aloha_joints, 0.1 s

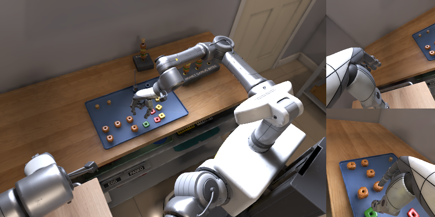R joints 80 39 -62 110 -114 65 -111, 511 94 80, -16 29 -94, 89 46 -1, 22, tips 14 24 134, 16 78 136, 7 47 80, -11 44 71. L joints 124 128 -86 108 -75 90 -172, 360 505 324, 0 0 -100, -100 0 0, 104, tips 9 10 133, 25 -112 135, 6 -113 135, -11 -113 131. Torso joints 555. Camera 33 485 967, 39 -45 -80, -69 -72 6
[2.158, 2.240, -1.494, 1.893, -1.306, 1.574, -3.005, 1.00, 0.009, 0.010, 0.133, 0.025, -0.112, 0.135, 0.006, -0.113, 0.135, -0.011, -0.113, 0.131, 1.388, 0.685, -1.081, 1.922, -1.994, 1.138, -1.939, 0.21, 0.014, 0.024, 0.134, 0.016, 0.078, 0.136, 0.007, 0.047, 0.080, -0.011, 0.044, 0.071, 0.555]

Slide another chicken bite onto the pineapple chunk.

[2.159, 2.240, -1.493, 1.893, -1.305, 1.574, -3.004, 1.00, 0.009, 0.010, 0.133, 0.025, -0.112, 0.135, 0.006, -0.113, 0.135, -0.011, -0.113, 0.131, 1.387, 0.630, -1.098, 1.890, -2.025, 1.123, -1.936, 0.21, 0.014, 0.025, 0.134, 0.016, 0.077, 0.136, 0.007, 0.047, 0.080, -0.010, 0.044, 0.071, 0.555]
